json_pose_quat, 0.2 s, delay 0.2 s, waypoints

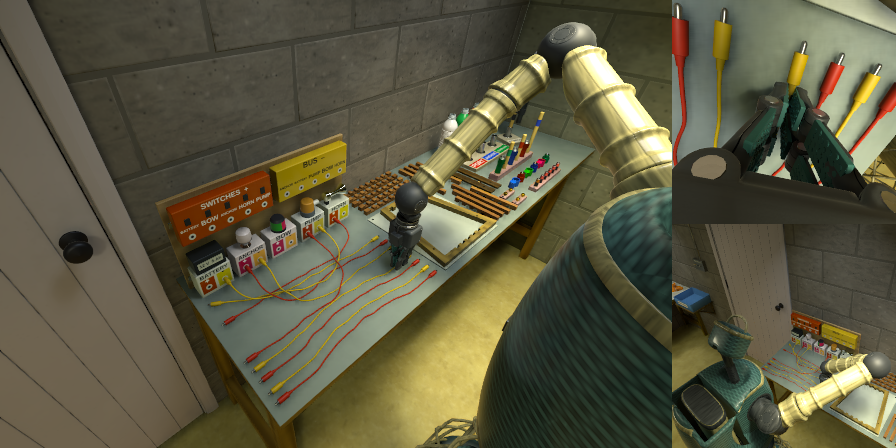R 580 -144 18, 0 2 -100, -100 -9 0, 5. Camera 100 458 762, 63 -46 -63, -59 -81 1
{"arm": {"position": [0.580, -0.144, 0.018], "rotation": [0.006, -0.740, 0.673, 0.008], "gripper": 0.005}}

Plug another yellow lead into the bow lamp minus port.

{"arm": {"position": [0.580, -0.144, 0.020], "rotation": [0.006, -0.745, 0.667, 0.008], "gripper": 0.000}}
